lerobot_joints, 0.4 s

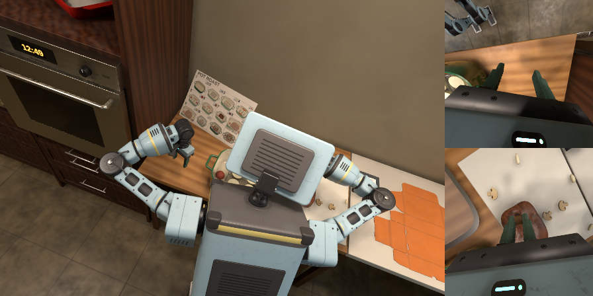R joints 132 60 -94 123 79 -104 -89, 467 -335 1013, 24 -33 -91, -55 -82 16, 15. L joints 125 69 -78 125 105 -108 24, 380 328 1030, -6 4 -100, 56 83 0, 60. Torso joints 401. Base. Camera -362 202 2081, 63 -5 -77, 11 -98 15
{"right_j1.pos": 132.1, "right_j2.pos": 59.9, "right_j3.pos": -94.1, "right_j4.pos": 122.6, "right_j5.pos": 79.2, "right_j6.pos": -103.9, "right_j7.pos": -88.6, "right_grip.pos": 14, "left_j1.pos": 125.0, "left_j2.pos": 69.4, "left_j3.pos": -78.5, "left_j4.pos": 124.5, "left_j5.pos": 105.1, "left_j6.pos": -107.7, "left_j7.pos": 23.7, "left_grip.pos": 54, "t1.pos": 400.7, "forward.pos": 0.0, "left.pos": 0.0, "turn_left.pos": 0.0}

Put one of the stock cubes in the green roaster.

{"right_j1.pos": 139.9, "right_j2.pos": 40.5, "right_j3.pos": -100.8, "right_j4.pos": 121.5, "right_j5.pos": 87.8, "right_j6.pos": -101.7, "right_j7.pos": -81.8, "right_grip.pos": 12, "left_j1.pos": 125.1, "left_j2.pos": 69.5, "left_j3.pos": -78.4, "left_j4.pos": 124.5, "left_j5.pos": 105.2, "left_j6.pos": -107.7, "left_j7.pos": 23.6, "left_grip.pos": 54, "t1.pos": 400.4, "forward.pos": 0.0, "left.pos": 0.0, "turn_left.pos": 0.0}
